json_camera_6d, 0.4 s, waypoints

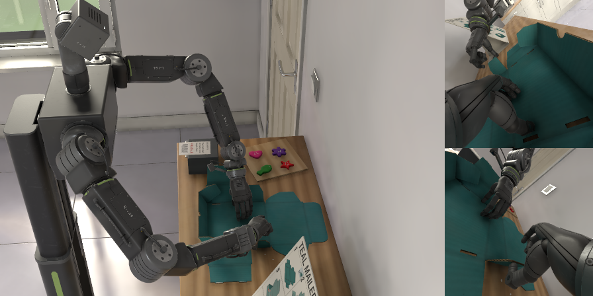R 117 272 1858, 30 55 78, 34 -82 45, 29, tips 14 11 90, 13 68 91, 5 37 62, -8 34 55, -18 33 50. L 49 209 2013, 2 80 60, -24 -58 78, 59, tips 13 -3 104, 18 -77 105, 4 -73 104, -10 -75 102, -23 -76 91. Base. Camera 1397, -2 -80 -60
{"right": {"position": [0.117, 0.272, 1.858], "rotation": [-0.889, -0.131, 0.439, 0.344, -0.823, 0.452], "gripper": 0.029, "thumb": [0.014, 0.011, 0.090], "index": [0.013, 0.068, 0.091], "middle": [0.005, 0.037, 0.062], "ring": [-0.008, 0.034, 0.055], "little": [-0.018, 0.033, 0.050]}, "left": {"position": [0.049, 0.209, 2.013], "rotation": [-0.971, 0.158, -0.177, -0.237, -0.583, 0.777], "gripper": 0.059, "thumb": [0.013, -0.003, 0.104], "index": [0.018, -0.077, 0.105], "middle": [0.004, -0.073, 0.104], "ring": [-0.010, -0.075, 0.102], "little": [-0.023, -0.076, 0.091]}, "base": [0.000, 0.000, 0.000]}

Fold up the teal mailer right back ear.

{"right": {"position": [0.119, 0.250, 1.905], "rotation": [-0.896, -0.117, 0.429, 0.364, -0.748, 0.555], "gripper": 0.028, "thumb": [0.015, 0.011, 0.090], "index": [0.012, 0.068, 0.091], "middle": [0.005, 0.037, 0.063], "ring": [-0.008, 0.034, 0.055], "little": [-0.018, 0.033, 0.050]}, "left": {"position": [0.049, 0.218, 2.024], "rotation": [-0.972, 0.154, -0.179, -0.236, -0.585, 0.776], "gripper": 0.055, "thumb": [0.013, -0.007, 0.105], "index": [0.018, -0.073, 0.105], "middle": [0.004, -0.073, 0.105], "ring": [-0.010, -0.075, 0.102], "little": [-0.023, -0.076, 0.091]}, "base": [0.000, 0.000, 0.000]}
